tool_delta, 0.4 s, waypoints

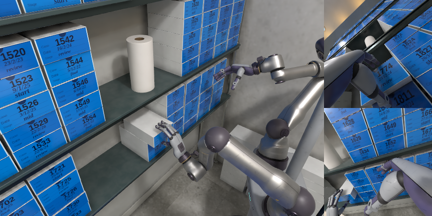R 316 555 1023, -72 58 -38, -51 -8 86, 106, tips 16 -12 136, 28 115 137, 5 116 138, -18 116 134. L -9 752 851, -75 6 66, 4 100 -5, 106, tips 17 15 135, 28 -108 138, 5 -109 138, -17 -109 134. Camera 938, -1 57 82, 100 2 0

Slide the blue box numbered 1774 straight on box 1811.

R500500500 L500521446470501500494t500493502i500500500m500500500r500500500
